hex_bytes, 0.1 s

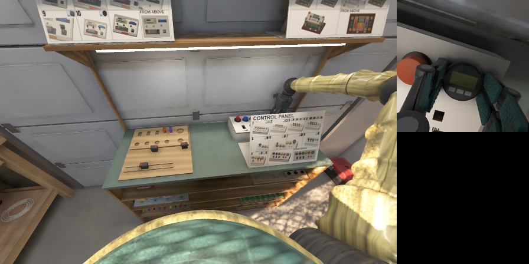R 563 581 771, 0 100 0, 99 0 12, 55. Base. Head -10 44. Camera 1520, 0 69 72, 100 0 0

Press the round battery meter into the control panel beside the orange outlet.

80080080080080080060A800800800800800
